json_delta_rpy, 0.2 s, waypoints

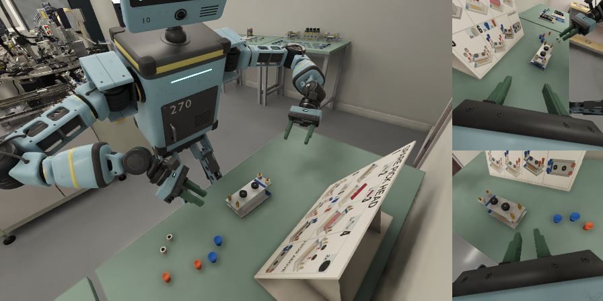R 420 -203 940, 56 48 -68, 66 -76 0, 25. L 465 201 974, 26 -83 -50, -95 -30 0, 64. Base. Camera 815 -382 1424, -64 48 -60, 64 76 -9

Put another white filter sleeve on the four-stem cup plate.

{"right": {"position": {"x": -8.2, "y": -47.5, "z": -11.0}, "rotation": {"roll": 0.0, "pitch": 0.0, "yaw": -2.0}}, "left": {"position": {"x": 0.0, "y": -0.1, "z": 0.2}}}
